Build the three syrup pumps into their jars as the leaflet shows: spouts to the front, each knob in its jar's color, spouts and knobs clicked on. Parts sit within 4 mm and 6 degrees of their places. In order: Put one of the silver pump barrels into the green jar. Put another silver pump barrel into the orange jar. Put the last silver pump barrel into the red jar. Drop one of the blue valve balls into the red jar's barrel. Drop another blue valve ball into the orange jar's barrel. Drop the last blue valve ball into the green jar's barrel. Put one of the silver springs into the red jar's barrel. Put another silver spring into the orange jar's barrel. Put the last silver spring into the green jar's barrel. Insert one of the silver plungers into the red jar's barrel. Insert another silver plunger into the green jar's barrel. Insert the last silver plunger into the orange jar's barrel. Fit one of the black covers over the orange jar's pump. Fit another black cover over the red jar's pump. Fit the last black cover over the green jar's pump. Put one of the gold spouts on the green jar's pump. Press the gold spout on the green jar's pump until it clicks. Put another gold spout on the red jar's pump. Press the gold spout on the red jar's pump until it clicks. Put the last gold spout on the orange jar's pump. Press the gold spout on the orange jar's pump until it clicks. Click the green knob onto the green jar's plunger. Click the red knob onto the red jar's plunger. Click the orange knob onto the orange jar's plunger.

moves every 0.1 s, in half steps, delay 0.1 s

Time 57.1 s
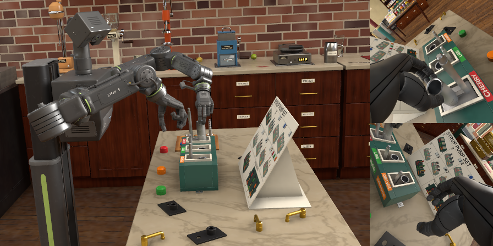C514 R485602622500600500586500550041t513512605i520566606m505566605r492534555l482532550e402583578 L510623714493600494489505599027t513480604i520440605m505442605r491464547l482465543e470570800

L503546497e514514483
L500552500e512518489
L499550501e509522495
L499540504e507520496
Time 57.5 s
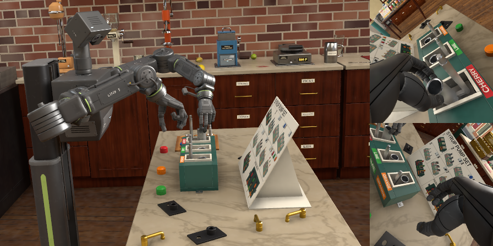C514 R485603622500600501586500550041t513512605i520566606m505566605r492534555l482532550e402582578 L510631713490599498488501599027t513480604i520440605m505442605r491464547l482465543e473572797

L499526504e504514499
Le503506497
hold
hold
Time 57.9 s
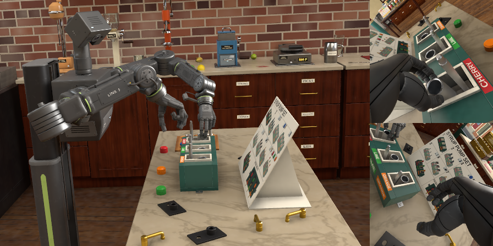C514 R485603622500600501586500550041t513512605i520566606m505566605r492534555l482532550e402582578 L510636713490599498488501599027t513480604i520440605m505442605r491464547l482465543e473575797

hold
Lt501483496i499510498m500508498
Lt500494499i500503499m500503499
Lt500501500i500499500m500499500
Lt500501500
Lt500501500i500498500m500498500
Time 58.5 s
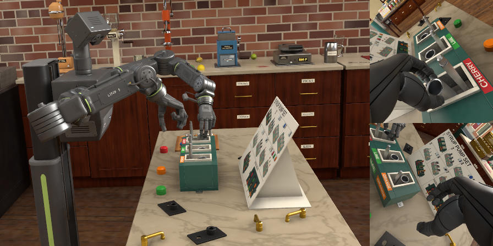C514 R485603622500600501586500550041t513512605i520566606m505566605r492534555l482532550e402583578 L510636713490599498488501599030t513482604i520439605m505440605r491464547l482465543e473575797

Lt500503500i500497500m500496500r500501501l500500501
Lt500506500i500495500m500494500r500502503l500501503
Lt500505500m500495500r500501505
Lt500503500l501501504
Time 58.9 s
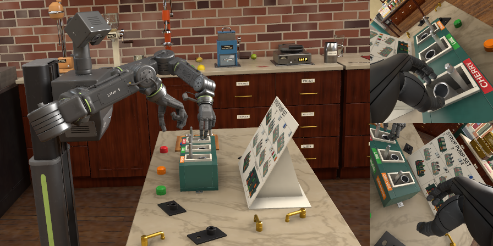C514 R485603622500600501586500550041t513512605i520566606m505566605r492534555l482532550e402583578 L510636713490599498488501599036t513485604i520436605m505437605r491465548l482466544e473574797

Lr500500502l501501503
Lr500500502l501501503
hold
Lr500500502
Lr500500502l500500501
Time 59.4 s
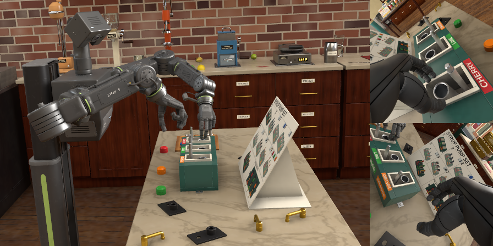C514 R485603622500600501586500550041t513512605i520566606m505566605r492534555l482532550e402583578 L510636713490599498488501599041t513488604i520434605m505434605r491466553l482467549e473575797

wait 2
L497478500t500495500i500505500m500505500r500500501
L497456503
L493426513499504499500t500495500i500505500m500505500
L485416531499510499500t500496500i500504500m500504500
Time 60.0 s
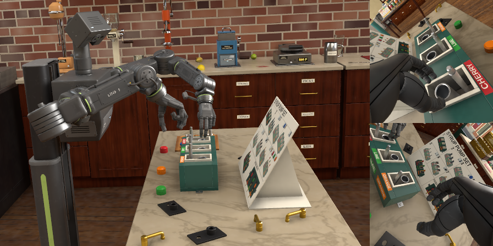C514 R485603622500600501586500550041t513512605i520566606m505566605r492534555l482532550e402583578 L510633713490599498488501599035t513485604i520438605m505438605r491466555l482467550e473573797

L472446563500522497500t500499500i500501500m500501500e467490546
L462490593501532496500t500493499i500504499m500504499r500500499e458510563
L454530614500538494500t500499500i500501500m500501500r501500500e451534575
L450546621500542494500t500495499i500503499m500503499r501500500e448540573
